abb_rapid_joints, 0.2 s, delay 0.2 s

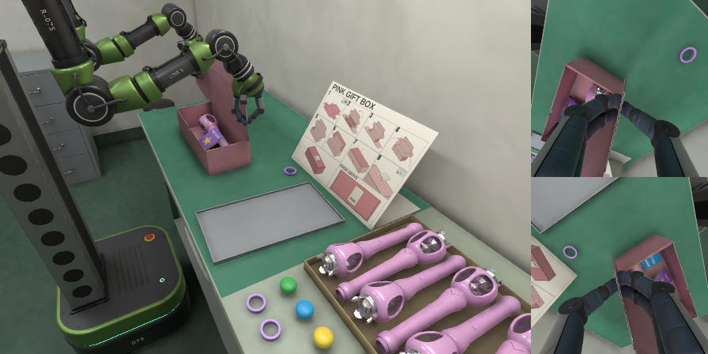R joints 3 0 112 -7 -76 -152, 516 -234 203, 2 19 -98, -88 47 7, 0, tips 0 -7 144, 12 4 145, -12 7 146. L joints 4 0 112 -7 -75 -153, 517 238 204, 2 -18 -98, 88 46 -6, 0, tips 0 7 144, 12 -4 145, -12 -8 146. Torso joints 708. Base. Camera 159 -1057 628, 37 72 -58, 89 -46 0
T_ROB_R: MoveAbsJ [3.5,-0.3,112.5,-7.1,-75.6,-152.2], vmax, fine, tool0;
T_ROB_R: g_MoveTo 0.0;
T_ROB_R: Set_thumb [0.0,-7.3,144.0];
T_ROB_R: Set_index [11.5,4.1,144.9];
T_ROB_R: Set_middle [-11.5,7.1,145.8];
T_ROB_L: MoveAbsJ [4.0,-0.3,112.5,-6.9,-75.2,-152.8], vmax, fine, tool0;
T_ROB_L: g_MoveTo 0.0;
T_ROB_L: Set_thumb [0.0,6.9,144.1];
T_ROB_L: Set_index [11.5,-4.5,145.2];
T_ROB_L: Set_middle [-11.5,-7.5,145.5];
Set_torso [707.8];
Set_base [0.0,0.0,0.0];

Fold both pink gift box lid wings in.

T_ROB_R: MoveAbsJ [-6.5,-2.7,115.1,-29.2,-88.8,-114.5], vmax, fine, tool0;
T_ROB_R: Set_thumb [0.0,17.6,128.1];
T_ROB_R: Set_index [11.5,-14.9,133.9];
T_ROB_R: Set_middle [-11.5,-14.1,135.1];
T_ROB_L: MoveAbsJ [-5.9,-2.8,115.1,-29.1,-88.2,-115.1], vmax, fine, tool0;
T_ROB_L: Set_thumb [0.0,-18.1,128.1];
T_ROB_L: Set_index [11.5,15.5,134.3];
T_ROB_L: Set_middle [-11.5,13.7,134.1];
Set_base [0.0,-0.1,0.0];
